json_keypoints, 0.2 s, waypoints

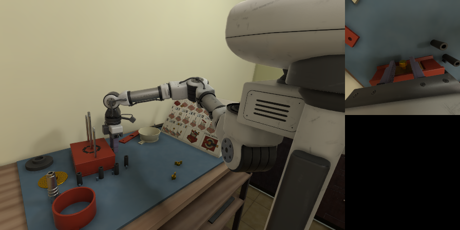R 783 89 959, 0 1 -100, -98 18 0, 39. Base. Camera 104 423 1362, 66 -69 -30, -70 -71 7
{"arm": {"points": [783.5, 87.9, 1078.9, 812.4, 83.3, 958.8, 754.5, 94.1, 958.9]}, "base": [0.0, 0.0, 0.000]}

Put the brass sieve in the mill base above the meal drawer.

{"arm": {"points": [782.2, 82.3, 1125.9, 811.0, 77.6, 1005.8, 753.1, 88.4, 1005.9]}}
